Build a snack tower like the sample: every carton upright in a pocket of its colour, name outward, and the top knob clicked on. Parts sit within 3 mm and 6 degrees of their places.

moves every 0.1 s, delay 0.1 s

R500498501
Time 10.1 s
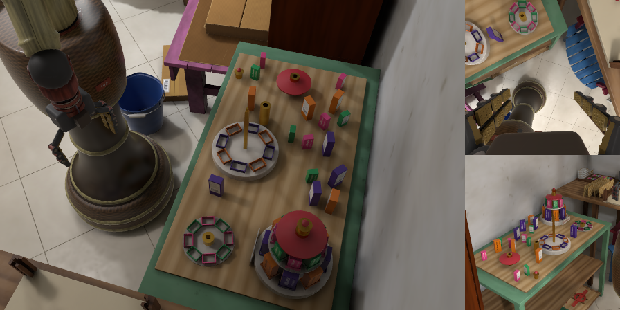C557 R411722401500600500435500424132e384577468

B502501500
B506502500
R500499502 B513504500
B520506500
B526508499
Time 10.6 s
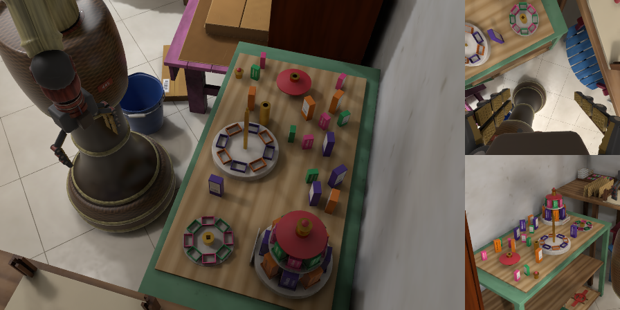C557 R414722400500600500435500424132e386577467

B531509499
B536510499
B539511500
B541512500
B542513500
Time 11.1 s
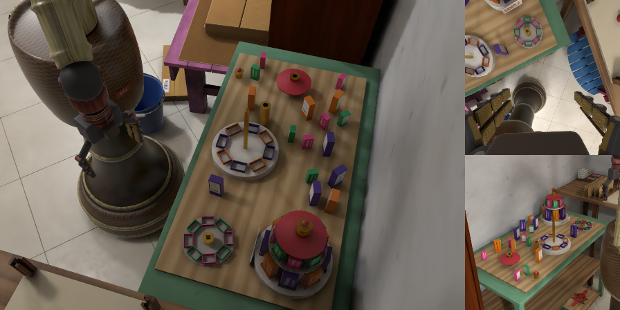C557 R430722392500600500435500424132e401577460

B542512499
B540512499
B537511499
B534510500
B529508500
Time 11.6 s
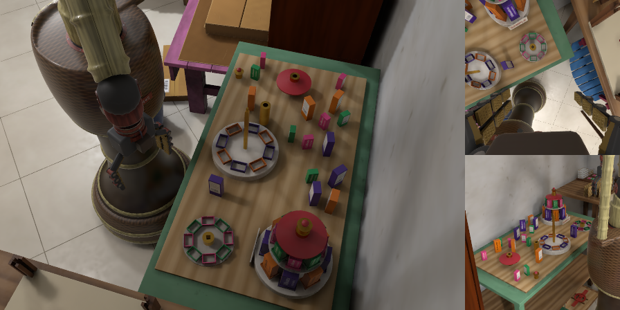C557 R449722384500600500435500424132e420577452

B523507500
B517505500
B510503500
hold
hold
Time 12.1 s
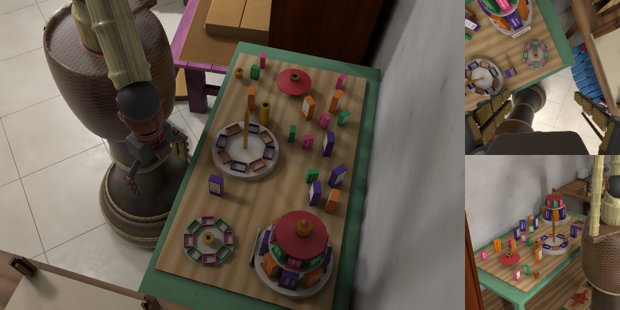C557 R458722380500600500435500424132e430576447

hold
hold
hold
hold
hold
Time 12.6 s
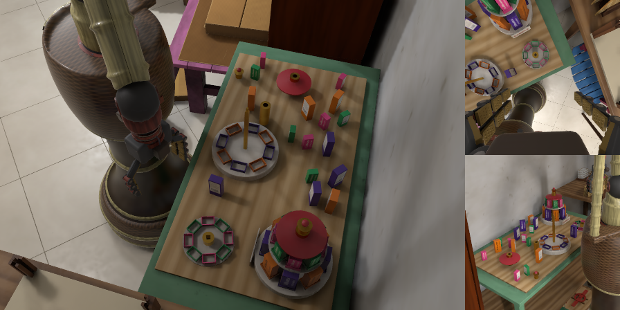C557 R458722380500600500435500424132e430577447

hold
R499498502500500500460
R501498503500500500460
R506503507500498500460
R513511513500496500500
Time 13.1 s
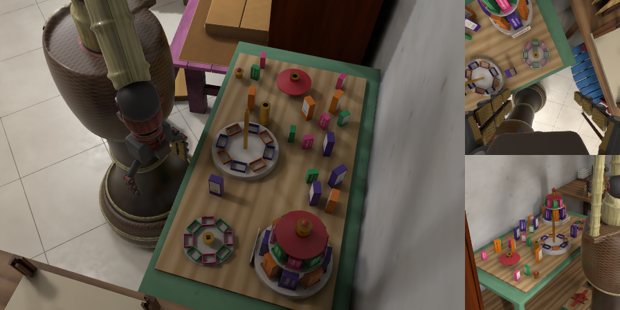C557 R458722381500600500435500424130e430577447

R521527521500494500460
R529539528499493500460
R533548533500491500460
R534550533500491499460
R533552533500491499460
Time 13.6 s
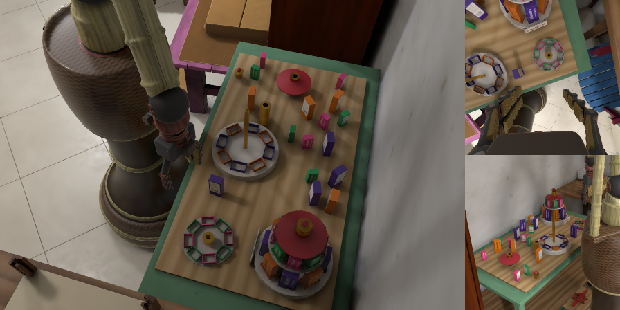C557 R471740392499600500444500417088e440583444

R533551533499491499460
R533551533500490499463
R531548531500491499500
R524541524500493499500
R517530517500495499500
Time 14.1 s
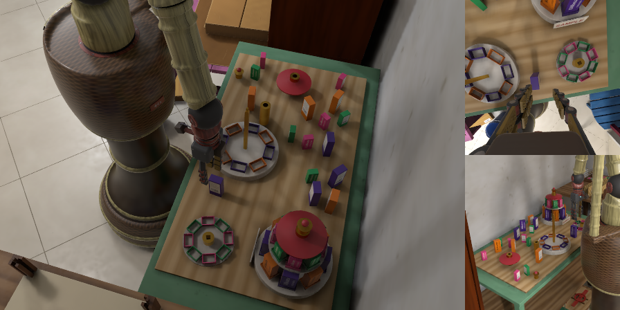C557 R487766407499600500458500409043e459599439

R508517509
R502507504
hold
hold
hold
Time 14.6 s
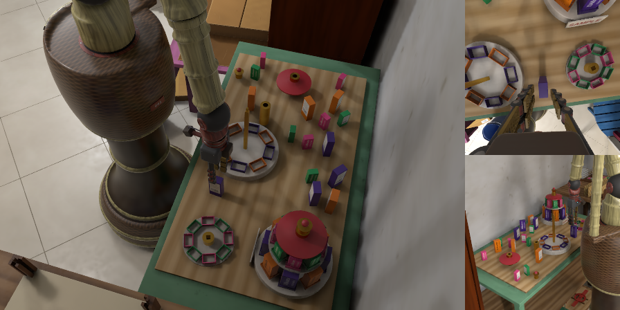C557 R491772411499600500461500408038e465606438

hold
R499498500
R499497500
hold
hold
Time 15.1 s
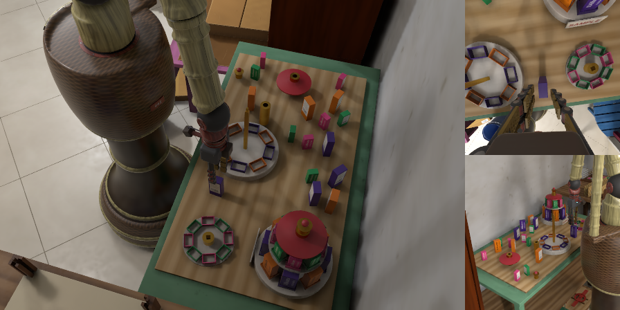C557 R491772411500600500461500408037e465605438

hold
R498503500
R498508500
R498518500
R498524500499499499500
R498522501
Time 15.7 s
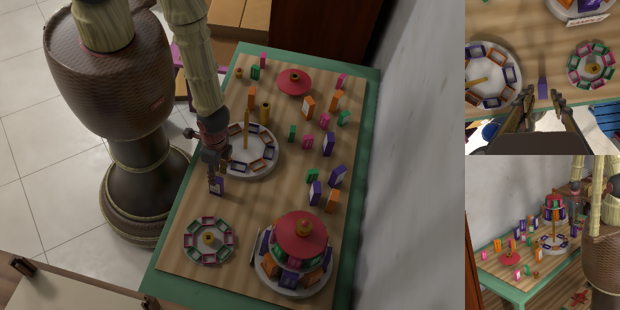C557 R491776410500600500460500408038e466608437

R498513501
R499504500
hold
R499499500
R499499500500500500484
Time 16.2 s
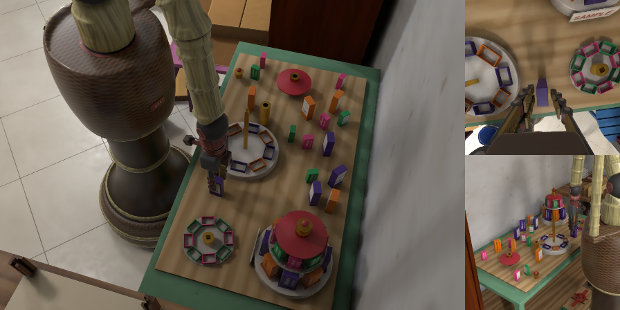C557 R490783410500600499461500408037e468614434

hold
hold
hold
hold
hold
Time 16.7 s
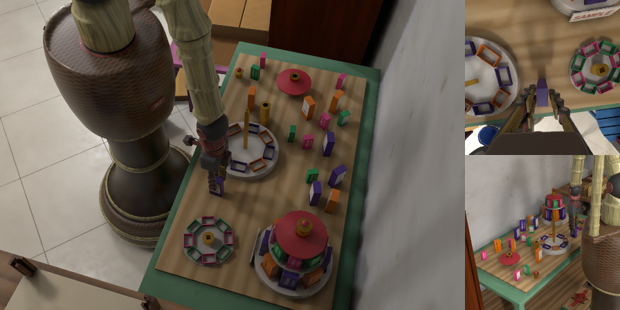C557 R490783410500600500461500408027e468614434

hold
hold
R499497501
R499494502
R497486508
R495478517
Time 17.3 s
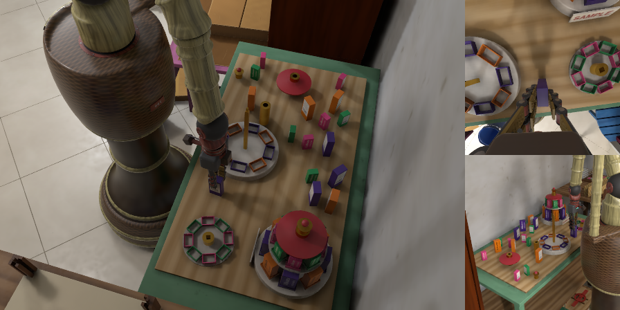C557 R490782411500600500461500408023e468613435

R492470532500499500500
R490467546500498500500
R493472557
R499481562501497500500
R509490564501497500500
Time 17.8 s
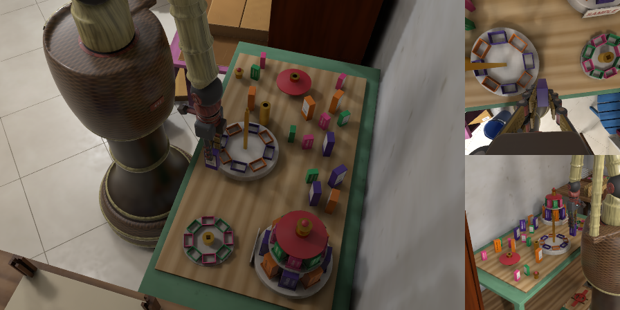C557 R487769431501600499463499407023e465600448

R520494562501497500500
R532497557501497500500
R542497551501497500500
R550497543501497500500
R553497535501497500500
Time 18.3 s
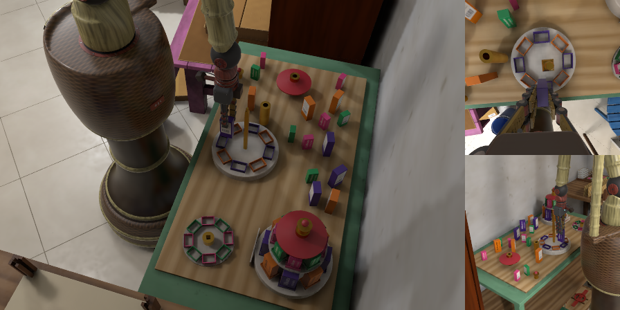C557 R501766459500600499468499405023e475596469

R548498525
R538500517501499499500
R523500509501499499500
R510499503
hold
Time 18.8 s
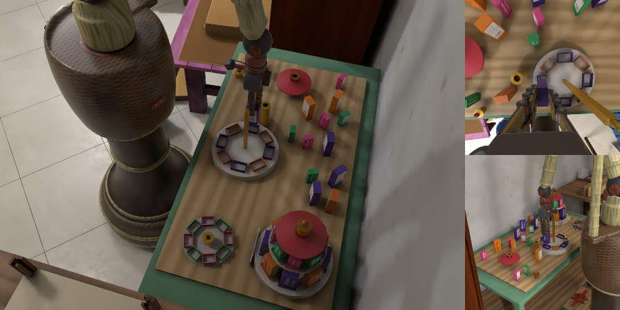C557 R521766469500600499471499404023e483599479

R499499500
hold
hold
hold
R498503501
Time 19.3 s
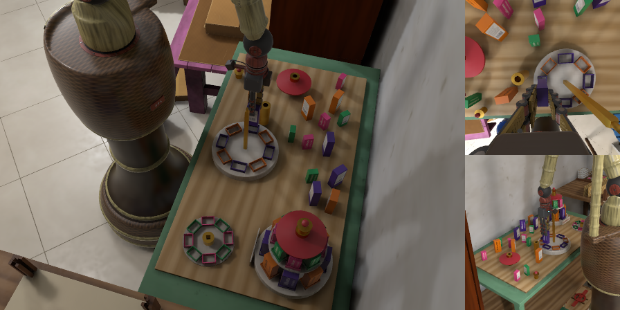C557 R521767469500600499471500404023e484600479

R497507502500499499500
R497511502
R498510500
hold
R498501500
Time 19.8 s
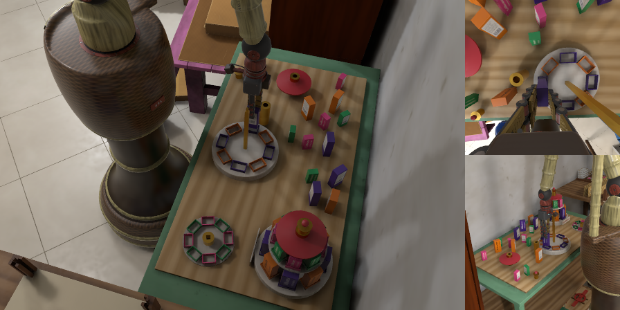C557 R520771470501600499472500404023e486603479

hold
hold
R499498500
hold
R499500499499500500500
R498502500
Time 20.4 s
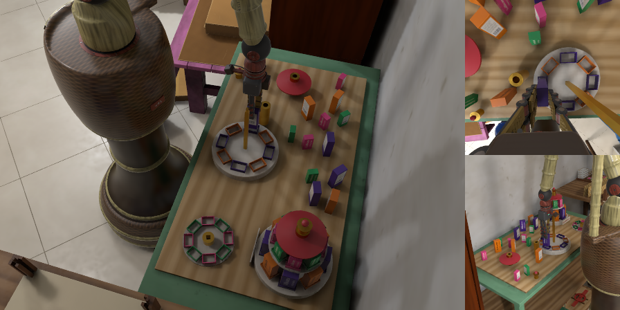C557 R520771470501600499472500404023e486603479

R497504500
R498504500500501500500
R498504500
R499503500
R499503500
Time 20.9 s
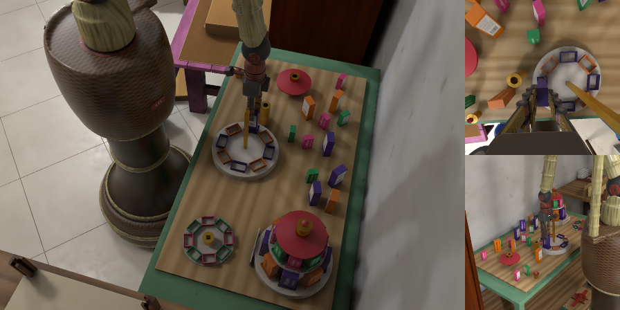C557 R520774470501600499471499404023e488605479

R499503500500500500515
hold
hold
hold
hold
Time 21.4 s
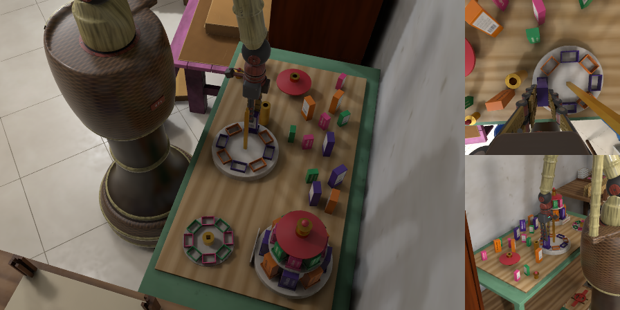C557 R520776470500600499471499404026e489607479

hold
hold
hold
R499497500
R499494500
R500482500
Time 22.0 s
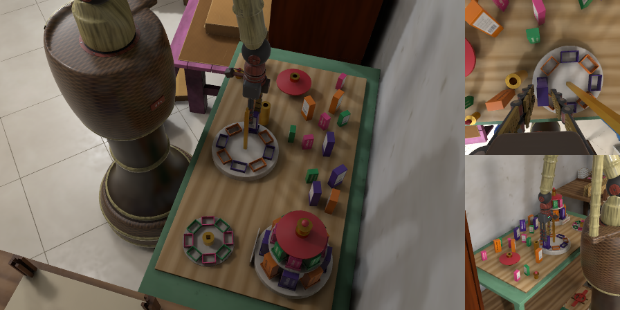C557 R520775470500600499471499404038e489607479

R504471502500502500500
R517467507500509499500
R532473512500517500500
R550485517500524500500
R560498521501529501500
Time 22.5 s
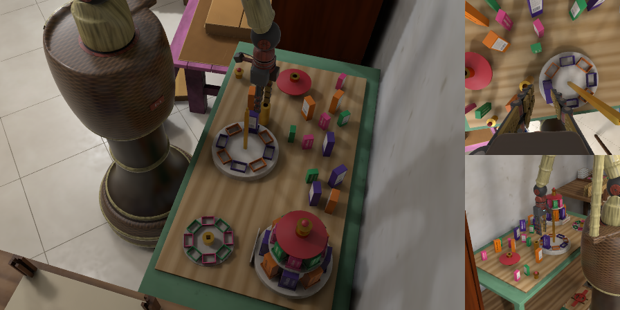C557 R529763473501600498456499410038e485599482

R565507523501532500500
R565510523501533499500
R561510523501532499500
R556511522501529499500
R544511516500523498500
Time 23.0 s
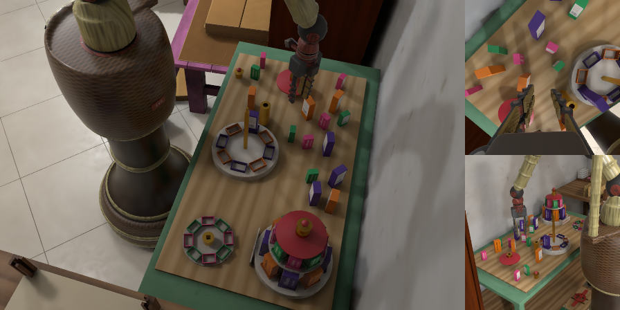C557 R562768485499600499416499446038e498612490

R530512511500516498500
R514508505
R504503501
R498499499501500499500
hold
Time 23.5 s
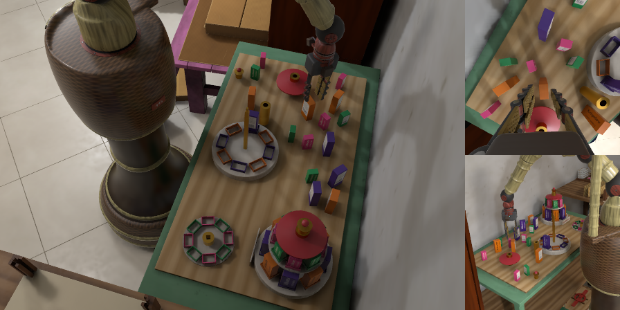C557 R573772489500600500407499462038e505622493

hold
hold
R497503502
R495508503
R495517503
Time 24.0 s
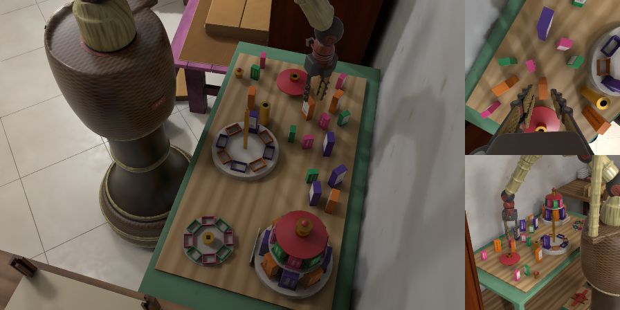C557 R572774489500600500407500463038e506622493

R497522501
R498521500
R499513500
R499504500
R498500500
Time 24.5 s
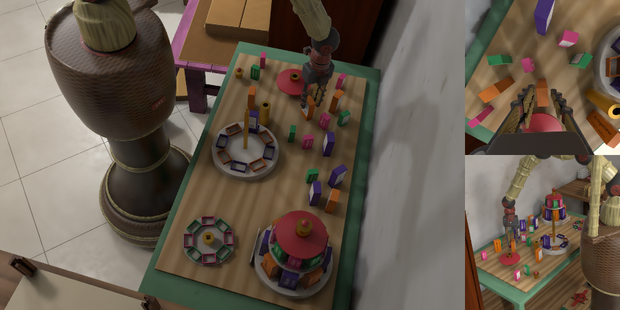C557 R572783489500600500407500463038e508629493

hold
R499498500499500499484
hold
R498498500
hold
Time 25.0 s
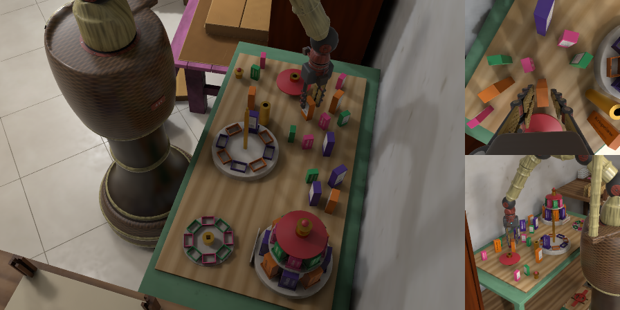C557 R572783490500600499407500463038e508629493

hold
hold
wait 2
R499498500500500500497
hold
R499498500500500500496
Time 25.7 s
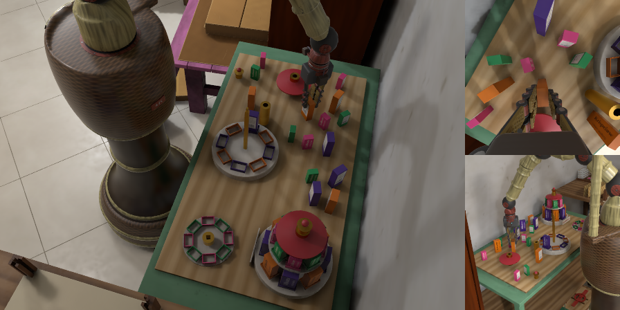C557 R572783489500600499407500463023e508629493

R498498500500500500508
hold
hold
hold
R499498500
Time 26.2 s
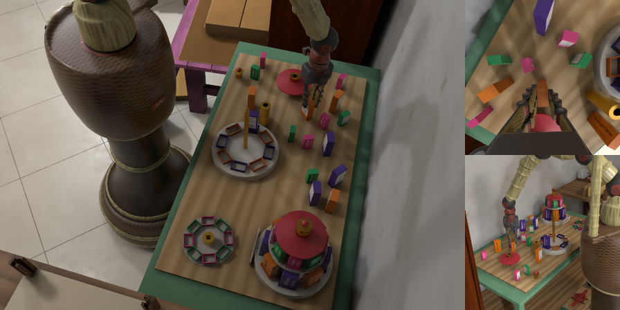C557 R572783489500600499407500463022e508629493

hold
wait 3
R498497500
hold
hold
R498498500
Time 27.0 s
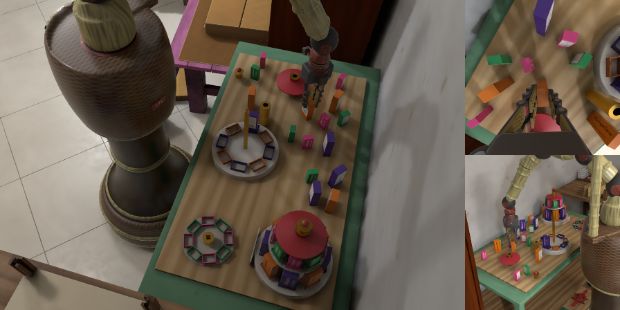C557 R572783489500600499407500463023e508629493

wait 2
R499497500
R497494499500498500500
R491483497500494500500
R483472495500489500500
R470459491500480500500
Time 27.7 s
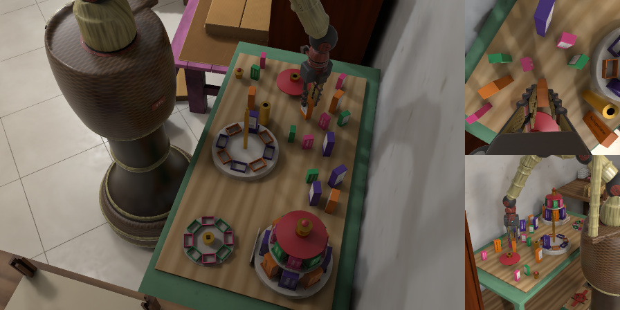C557 R570779489500600499409500458023e507627493

R459453487500472500500
R452450484500467500500
R449452484500465501500
R446458483500462502500
R443466482499459502500
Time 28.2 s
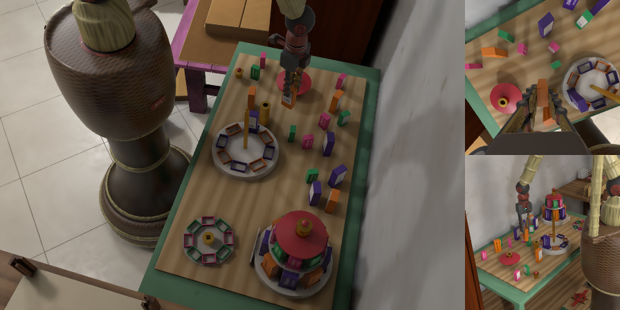C557 R549757482502600500442501419023e491603490

R439476481499457501500
R437484480499456501500
R435491479500455501500
R438495480500456501500
R447498483499463501500
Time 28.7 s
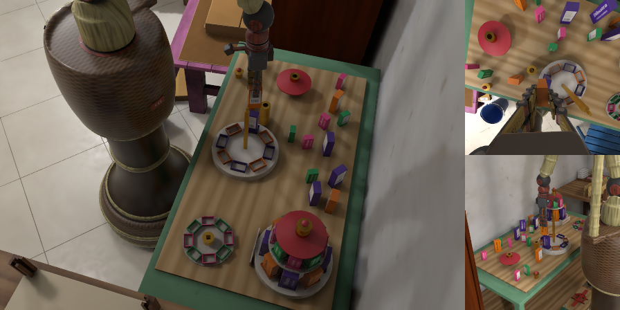C557 R518748473502600500514500401023e471587484

R459499488499471501500
R476500493499483501500
R489500497500492500500
R497500499
hold
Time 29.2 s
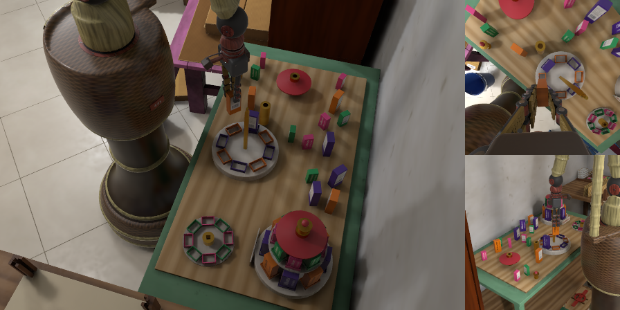C557 R504748468502600500548499412023e464583481

hold
hold
R498504499500500500500
R498513499
R499529499
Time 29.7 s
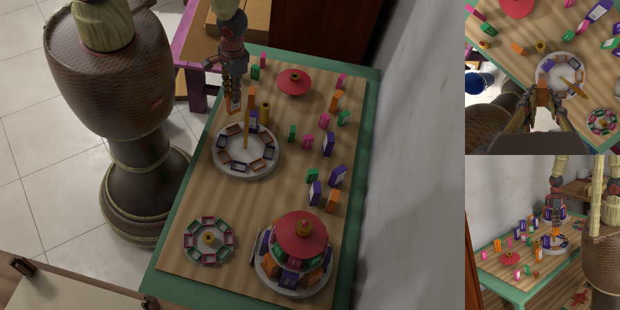C557 R504750468502600500548499412023e464584481

R500541499
R499545499
R499539500
R498525500
R497512501
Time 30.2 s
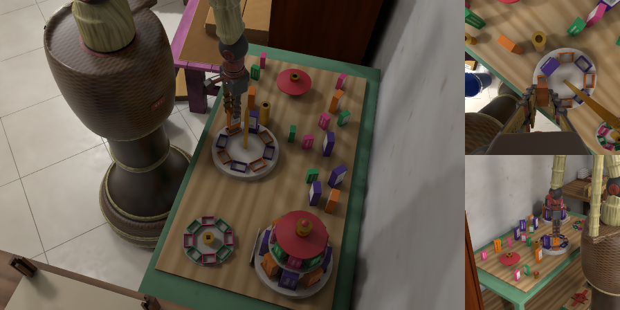C557 R505770468501600500547500412023e477598476

R498503500
hold
hold
hold
R499498500
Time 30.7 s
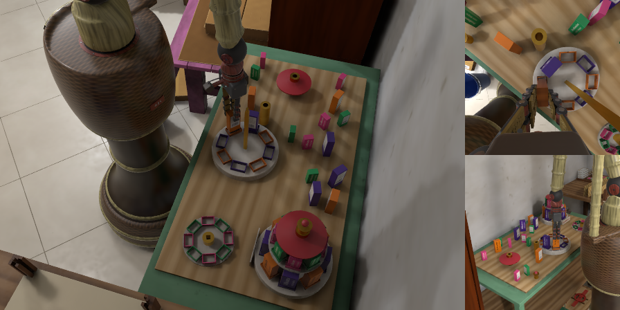C557 R504772468502600500547499412023e479601475

hold
R499500500
R499502500
R499504500
R499504500
R499504500
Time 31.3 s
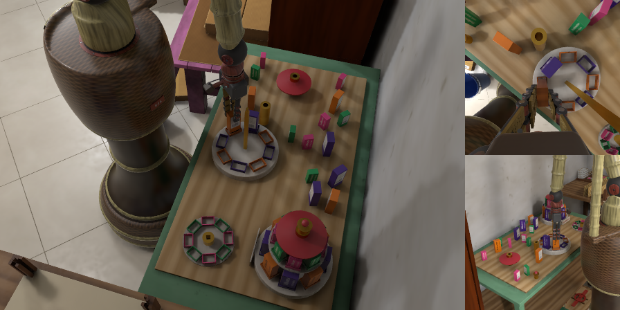C557 R505773468502600500547499412023e480602475

R499503500
R498503500
R498503500500499500515
R498502500
hold
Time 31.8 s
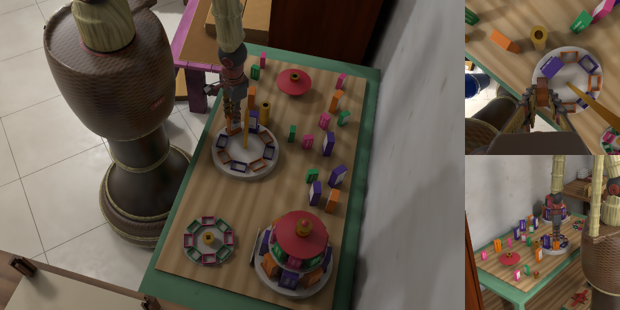C557 R505776468502600500548499412023e482604475

hold
hold
hold
hold
hold
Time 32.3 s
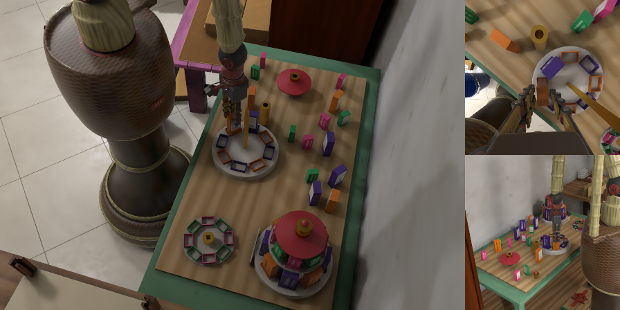C557 R505776468501600500548499412038e482605475

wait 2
R499497500
R499494500
R499483501
R501472504500497500500
R507467514500489500500
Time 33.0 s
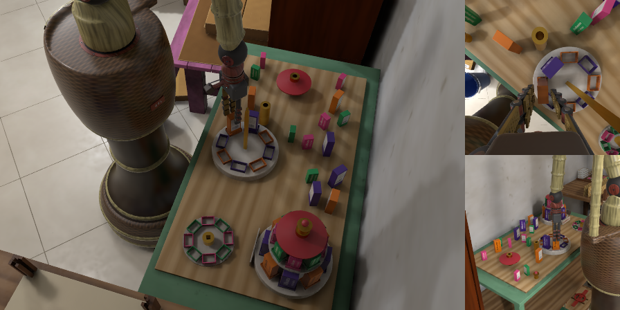C557 R505772468501600500548499412038e481603475

R513471527500479500500
R521484542500468500500
R526498551500461501500
R527511555500458501500
R526517552500460501500
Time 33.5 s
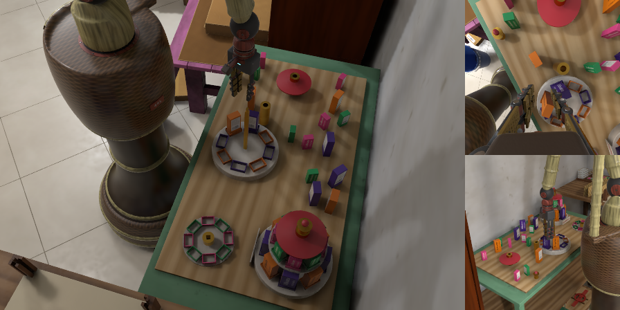C557 R514764486501600500583499445038e478595488

R519519540500469500500
R512517526501479500500
R504511512501489499500
R501505504
R499500500501500499500
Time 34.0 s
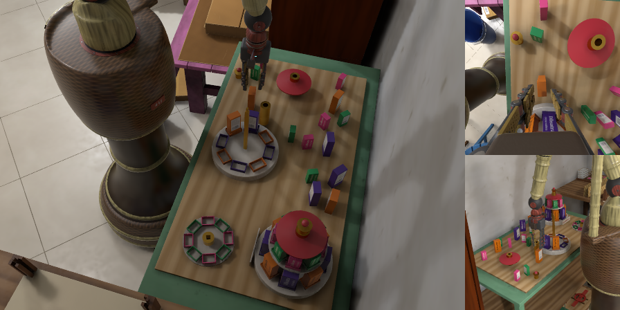C557 R522772501500600499598500482038e487604500

hold
hold
hold
hold
R498501500
R498504500
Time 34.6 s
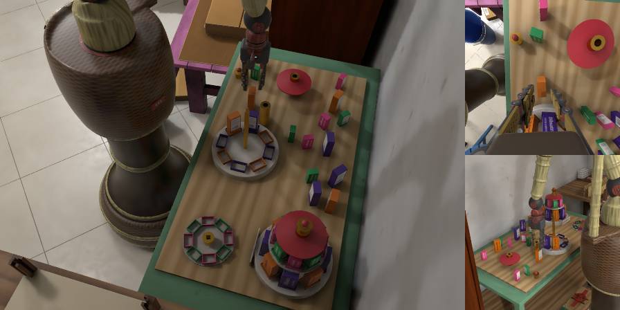C557 R522772501500600500598500482038e487604500

R498510501
R498516502
R498520501
R499519500500500500484
R499513500
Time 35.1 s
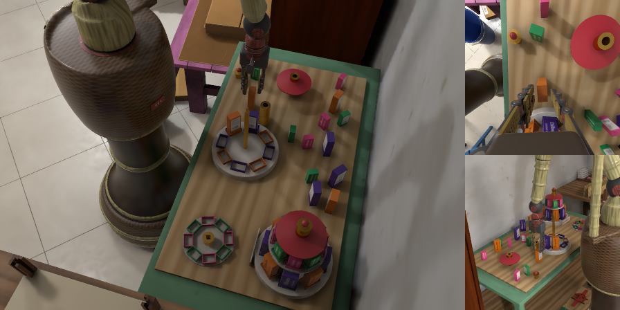C557 R522779501500600500598500482038e491610501

R499507500
hold
hold
hold
hold
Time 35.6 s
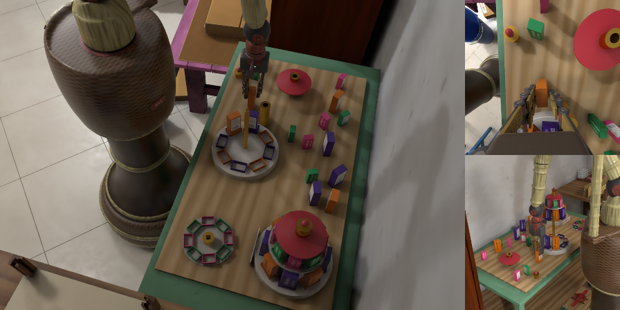C557 R522783501500600500598500482025e493613501

R499499500
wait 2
R499498500
R499495499
R499483498500499499500
R499469496500498499500
R501452493500496500500
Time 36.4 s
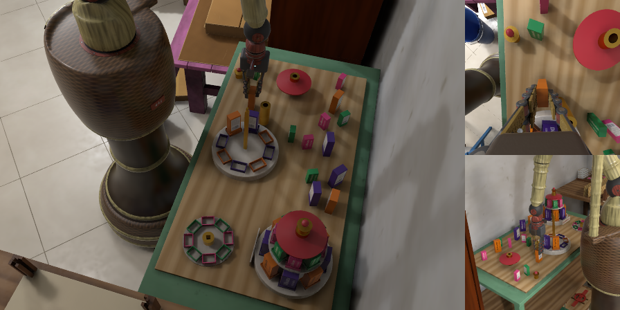C557 R522781501500600500598500482023e492612500

R502443488500494500500
R506441479500491500500
R506448470500487501500
R511460456500480501500
R514473446500475500500
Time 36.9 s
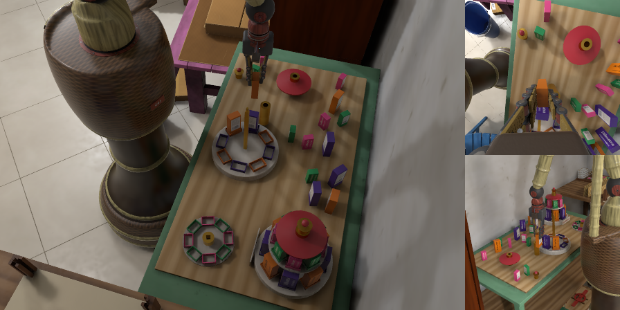C557 R524756493501600500600499495023e478593495

R515484439500472500500
R516490439499472500500
R512495447499476500500
R509498460499481500500
R504499477499489500500
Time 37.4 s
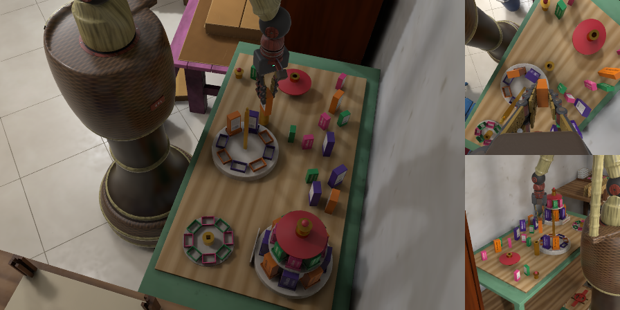C557 R531748465500600501593499538023e476591480

R501500490499495500500
hold
hold
hold
R499505499
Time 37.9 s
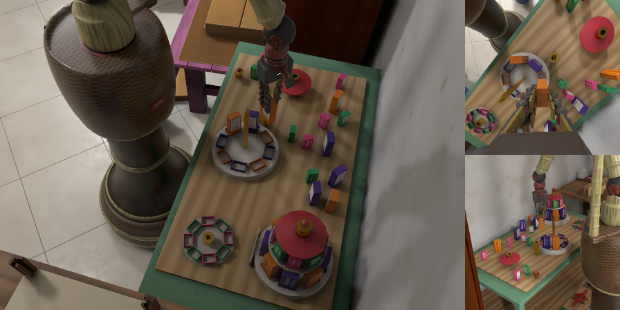C557 R533749459500600500588500547023e477592477

R499514499
R498529500500499500500
R498540501
R499544501500499499500
R499539500
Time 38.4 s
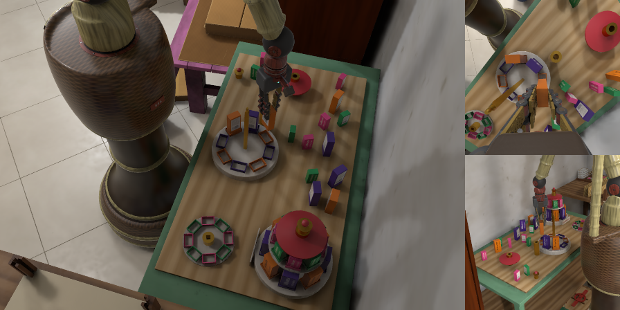C557 R533759459500600500588500548023e483599475

R498526500
R498512500
R498502500
R498499500
hold
